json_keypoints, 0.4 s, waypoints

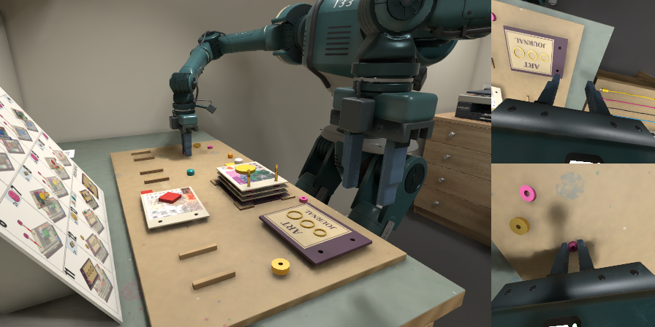R 423 -255 825, 1 -1 -100, -1 100 -1, 17. L 365 398 942, 0 0 -100, 1 100 0, 48. Base. Camera 664 649 1097, -42 -85 -32, -90 45 -1
{"right": {"points": [421.7, -254.3, 945.0, 422.7, -273.9, 825.1, 422.5, -236.4, 824.9]}, "left": {"points": [364.2, 398.4, 1062.4, 365.0, 432.1, 942.3, 364.5, 364.2, 942.5]}, "base": [0.0, 0.0, 0.000]}

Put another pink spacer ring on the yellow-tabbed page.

{"right": {"points": [420.7, -237.3, 972.9, 421.6, -253.7, 853.0, 421.4, -222.3, 852.8]}, "left": {"points": [364.9, 398.4, 1062.2, 365.8, 432.8, 942.4, 364.7, 364.9, 942.1]}, "base": [-0.6, -0.3, 0.000]}
